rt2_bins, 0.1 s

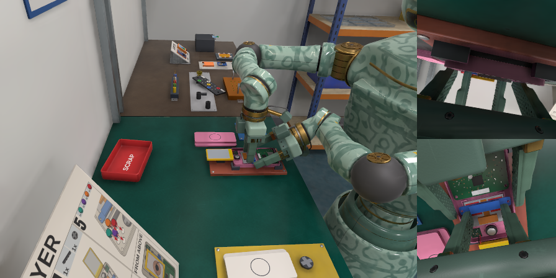R 496 -163 834, 0 1 -100, 32 95 1, 41. L 476 -157 829, 82 -28 -50, 32 95 0, 80. Base. Camera 890 416 1338, -34 -76 -56, -92 39 4

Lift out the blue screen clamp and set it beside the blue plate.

0 128 128 130 128 128 128 183 128 128 126 128 128 128 93 128 128 128
